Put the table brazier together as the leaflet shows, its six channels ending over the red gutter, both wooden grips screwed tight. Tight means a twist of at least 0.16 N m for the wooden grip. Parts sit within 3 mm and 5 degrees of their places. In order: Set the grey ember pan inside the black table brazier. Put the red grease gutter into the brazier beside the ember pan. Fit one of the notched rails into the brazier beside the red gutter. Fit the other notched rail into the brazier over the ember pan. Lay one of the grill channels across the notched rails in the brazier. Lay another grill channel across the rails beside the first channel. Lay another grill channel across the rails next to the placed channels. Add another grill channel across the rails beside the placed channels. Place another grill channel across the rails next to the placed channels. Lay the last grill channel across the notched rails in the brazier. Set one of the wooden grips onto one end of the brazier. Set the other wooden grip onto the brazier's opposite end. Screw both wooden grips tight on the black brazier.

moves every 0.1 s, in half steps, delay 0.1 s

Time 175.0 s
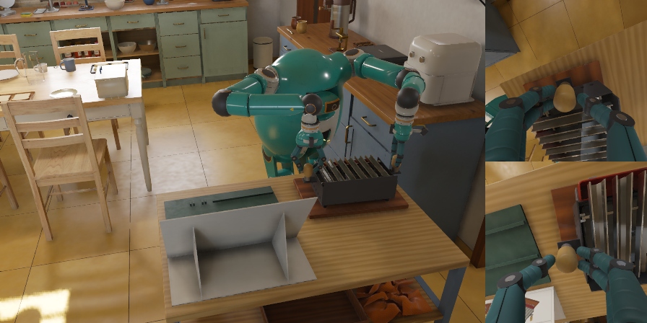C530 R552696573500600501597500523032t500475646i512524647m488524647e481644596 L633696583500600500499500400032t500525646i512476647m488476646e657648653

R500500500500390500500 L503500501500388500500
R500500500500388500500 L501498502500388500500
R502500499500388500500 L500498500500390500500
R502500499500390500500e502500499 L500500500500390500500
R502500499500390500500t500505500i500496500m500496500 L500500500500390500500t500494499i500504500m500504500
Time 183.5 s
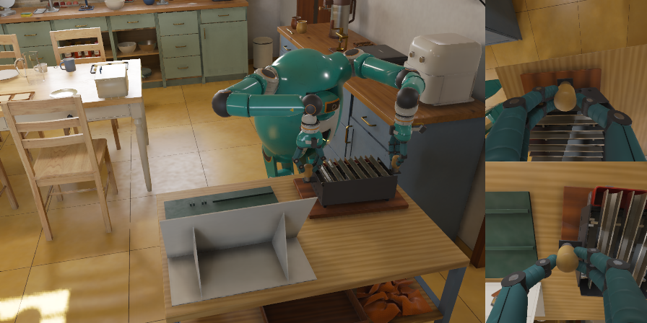C530 R551697573500600500599500516022t500480645i512519646m488519646e481644596 L633696583500600500492500400021t500520645i512481646m488482646e657648653

R503500501500610500500 L502500499500610500500
R503500501500608500500e501490502 L502500499500610500500
R503498501500608500500 L501500497498608501500
R503498501500608500500 L501500497498608501500
R504500500500610500500 L501500497498608501500
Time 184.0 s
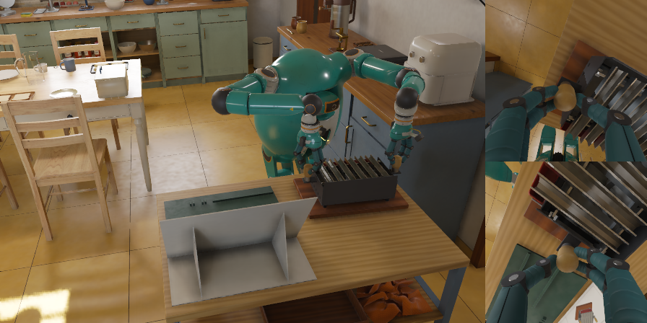C530 R552697573500600500557500418022t500480645i512519646m488519646e481642596 L633696584500600500407500464021t500520645i512481646m488482646e658648653

R503500498502610499500 L501500497500610500500
R503498498502610499500 L501500497500610500500
R503500498500608500500e501490502 L501500497500608500500
R503500498498610501500 L501500497498610501500
R503498498500608500500 L501500497498608501500
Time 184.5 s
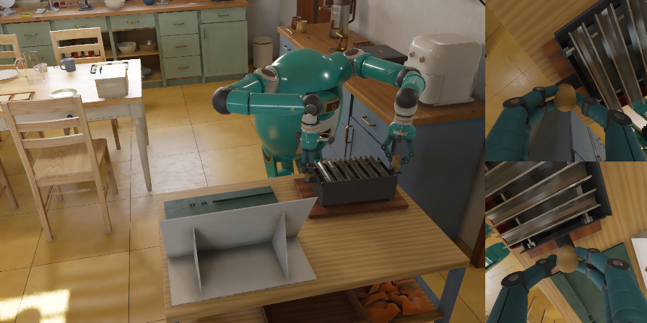C530 R552697573500600500459500409022t500480645i512519646m488519646e481641596 L633696584501600499421501561021t500520645i512481646m488482646e658647654

R501500497500604500500 L501500497500604500500
R501500497500588500500 L498500497500588500500
R501498497500568500500 L498500497500568500500
R499500498500552500500 L498500497500552500500
R498500501500540500500t500525488m500477491 L495500499500540500500m500516493
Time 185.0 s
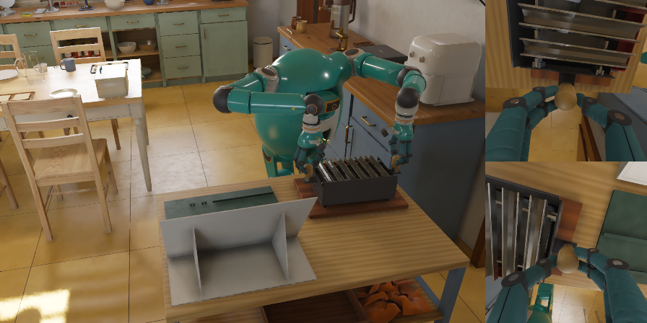C530 R553697573500600500408500461021t500481645i512518646m488521646e482641596 L634697584500600499483501599021t500521645i512481646m488485646e659647654

R498500504500522500500 L493498500500524500500
Ri500484493m500475490 Li500523491m500512494
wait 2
Rt500513495i500492497m500487496 Lt500487495i500512496m500506497
R497498506t500500499i500499500m500499500 Lt500499500i500501500m500500501
Rt500499500i500501500m500501500 Lt500501500i500499500m500499500
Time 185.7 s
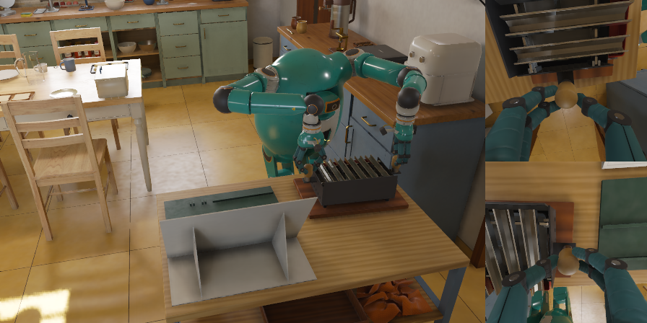C530 R553697572500600499402500478021t500481645i512517646m488522646e482640596 L635697583501600499502501600020t500521645i512480646m488487645e659647654

Rt500498500i500502500m500502500 Lt500502500i500498500m500497500
Rt500497500i500503500m500504500 Lt500503499i500496500m500497499
Rt500494500i500507500m500506500 Lt500505500i500494500m500491500
Rt500494500i500507500m500503500 L496500500t500506500i500496500m500489500
Ri500506500 Lt500503500m500489500
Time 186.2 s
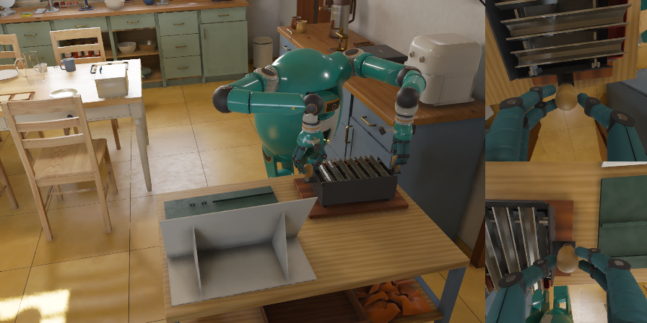C530 R552696573500600500402500479031t500476645i512522647m488527647e481640596 L633696583500600499503501600031t500526645i512476647m488481646e658647654

Ri500503500m500499500 Li500499500m500495500
Lt500499500m500499501
hold
Ri500499500 Lm500501500
Lm500501500
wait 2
R500476500 L500476500
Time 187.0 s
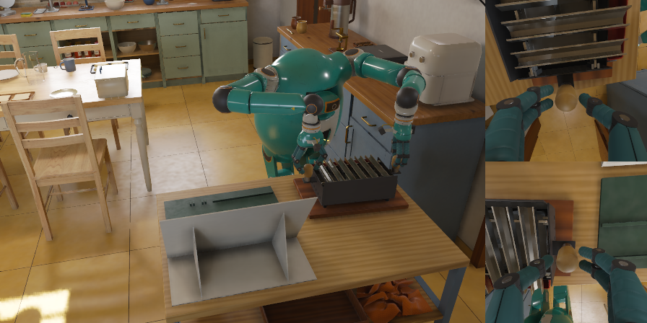C530 R552696573500600500402500479038t500472645i512527647m488527647e481640596 L633696583500600499503501600038t500528645i512473647m488473647e658647654

R499450503e500476504 L499450503
R498432517500494500500e498466508 L498430517500494500500
R495426535500486500500 L495426535501486502500
R491434556500478500500 L492434555500478500500
R489448569500472500500 L491448569500472500500e548462539
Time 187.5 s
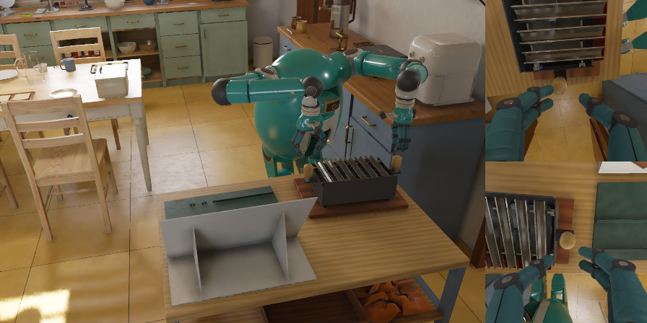C530 R552681578500600499404500472038t500472645i512527647m488527647e481634598 L632681589500600499495501600038t500528645i512473647m488473647e660640655

R492464562503476501500 L492466562500474500500e541460536
R494474545503482501500 L494476545501480502500e526462529
R497490523 L495490524
R500494507500496500500
R500502500 L500502500
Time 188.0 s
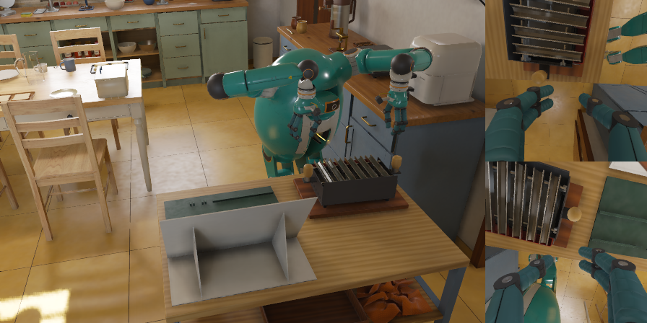C530 R550674590500600500410500456038t500472645i512527647m488527647e477630601 L631674601500600498479501598038t500528645i512473647m488473647e669631664

L502500499502500499500
hold
hold
hold
L500500500
